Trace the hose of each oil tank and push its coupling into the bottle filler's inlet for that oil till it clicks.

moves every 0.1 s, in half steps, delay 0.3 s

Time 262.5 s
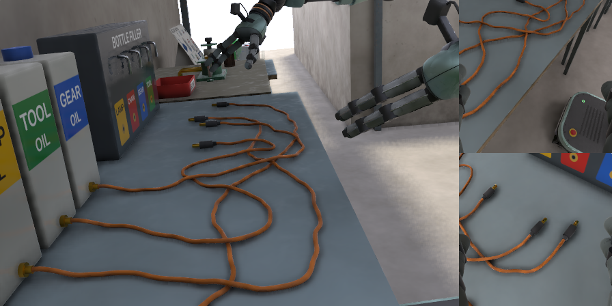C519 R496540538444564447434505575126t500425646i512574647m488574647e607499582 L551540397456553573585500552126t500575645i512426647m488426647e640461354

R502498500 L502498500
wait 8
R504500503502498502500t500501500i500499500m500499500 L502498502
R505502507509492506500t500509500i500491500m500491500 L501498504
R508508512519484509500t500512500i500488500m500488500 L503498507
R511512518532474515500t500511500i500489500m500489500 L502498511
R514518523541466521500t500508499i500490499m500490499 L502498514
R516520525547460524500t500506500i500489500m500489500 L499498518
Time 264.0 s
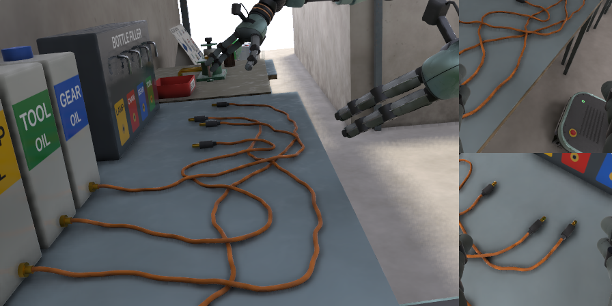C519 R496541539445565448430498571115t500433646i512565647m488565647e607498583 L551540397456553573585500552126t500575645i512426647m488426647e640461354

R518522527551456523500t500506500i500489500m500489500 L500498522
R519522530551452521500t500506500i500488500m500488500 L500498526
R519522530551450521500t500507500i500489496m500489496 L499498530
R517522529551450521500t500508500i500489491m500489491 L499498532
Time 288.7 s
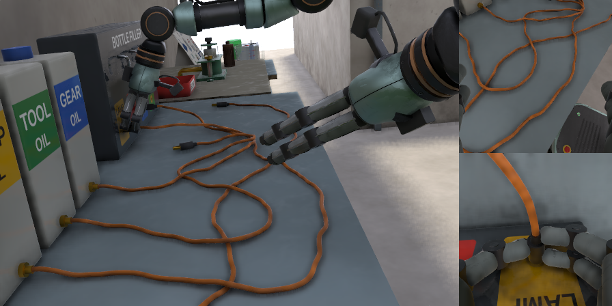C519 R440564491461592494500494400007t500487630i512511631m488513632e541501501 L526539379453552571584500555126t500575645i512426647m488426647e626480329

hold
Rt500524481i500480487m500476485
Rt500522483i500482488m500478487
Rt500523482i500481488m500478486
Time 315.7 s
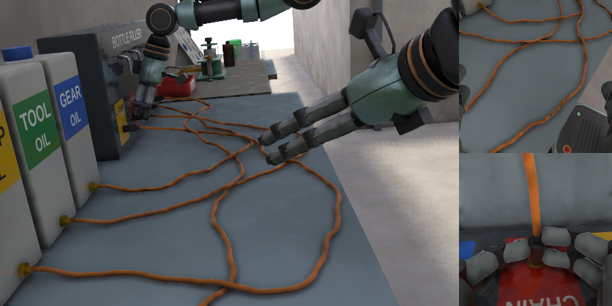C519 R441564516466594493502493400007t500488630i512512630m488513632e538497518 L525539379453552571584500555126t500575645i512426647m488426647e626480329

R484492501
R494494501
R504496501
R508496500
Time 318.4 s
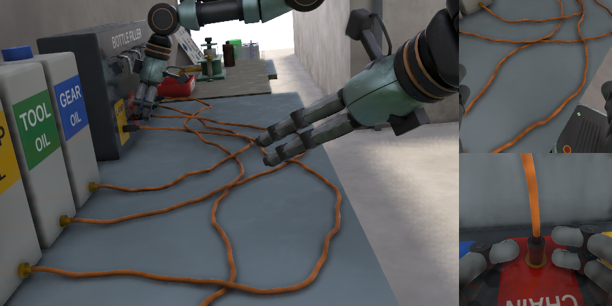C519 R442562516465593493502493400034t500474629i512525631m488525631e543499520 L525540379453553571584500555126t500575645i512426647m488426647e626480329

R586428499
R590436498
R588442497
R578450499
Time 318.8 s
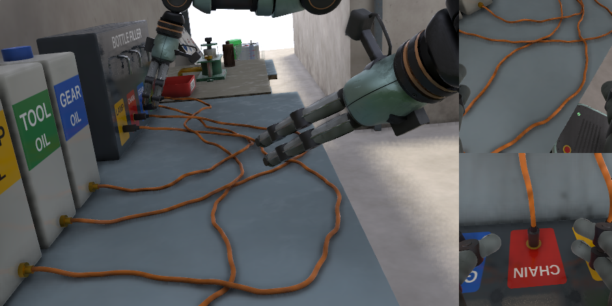C519 R455548516464593493502493400073t500455645i512545646m488545646e556501529 L525540379453553571584500555126t500575645i512426647m488426647e626480329

R555466499t500499500
R535478501
hold
R504496501
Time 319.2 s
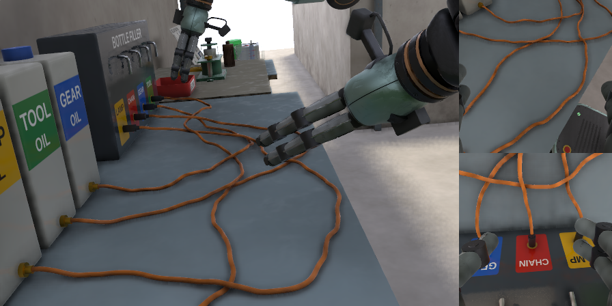C519 R472537515464593493502493400074t500454645i512546646m488546646e568497541 L525539379453552571584500555126t500575645i512426647m488426647e626480329

hold
hold
hold
hold
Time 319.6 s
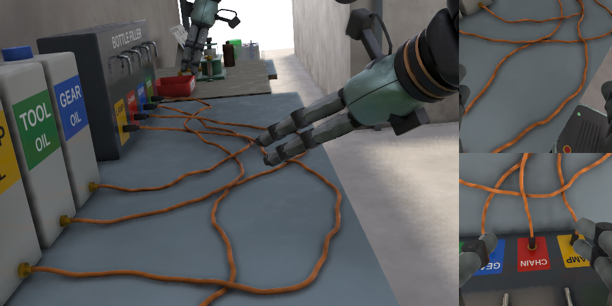C519 R474535515465593493502493400075t500453645i512546646m488546646e569496543 L525539379453553571584500555126t500575645i512426647m488426647e626480329

hold
hold
hold
hold
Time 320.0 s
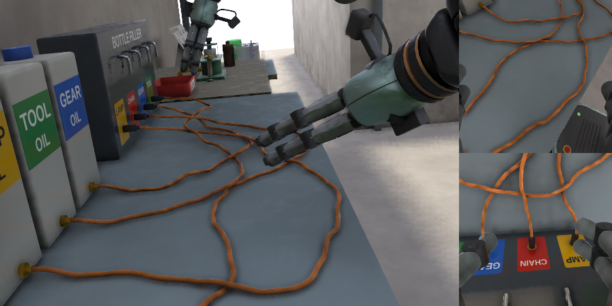C519 R474535515465593493502493400075t500453645i512546646m488546646e569496543 L525539379453553571584500555126t500575645i512426647m488426647e626480329

hold
hold
hold
hold
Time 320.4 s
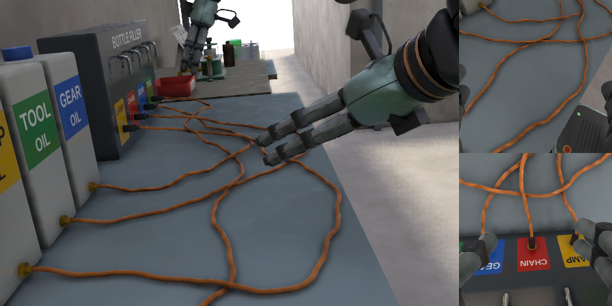C519 R474535515465593493502493400075t500453645i512546646m488546646e569496543 L525540379453553571584500555126t500575645i512426647m488426647e626480329

done
